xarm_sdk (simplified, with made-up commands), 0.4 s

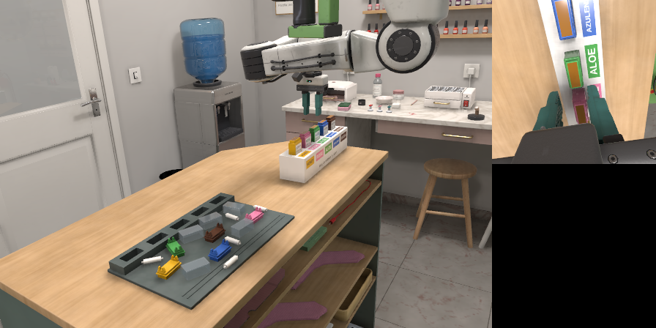R 792 -211 193, 1 0 -100, -94 -33 -1, 33. Base. Camera -157 830 531, 74 -58 -35, -63 -77 -6
arm.set_servo_cartesian([791.7, -210.9, 192.5, -179.6, -0.3, -70.6])
arm.set_gripper_position(300)
base.move(0.0, 0.0, 0.0)

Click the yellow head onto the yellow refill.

arm.set_servo_cartesian([758.9, -113.4, 175.8, -179.9, 0.1, -70.4])
base.move(0.1, 0.0, 0.0)
